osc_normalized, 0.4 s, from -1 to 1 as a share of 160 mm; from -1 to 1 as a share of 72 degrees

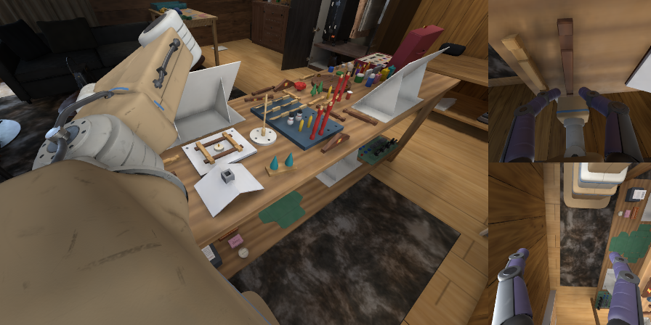R 367 -177 304, 0 0 -100, 0 100 0, 126, tips 0 -74 146, 0 74 147. L 26 434 60, -4 -50 -87, 100 -9 1, 28, tips 0 23 146, 0 -22 146. Base. Head 55 45. Camera 72 69 537, 40 58 -71, 82 -57 0

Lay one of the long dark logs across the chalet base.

[0.002, -0.002, -0.001, 0.000, 0.000, 0.000, -1.00, 0.000, 0.000, 0.000, 0.000, 0.000, 0.000, -0.006, -0.005, -0.009, -0.002, -0.003, 0.001, 0.55, 0.000, 0.000, 0.000, 0.000, 0.000, 0.000, 0.000, 0.000, 0.000, 0.000, 0.000]
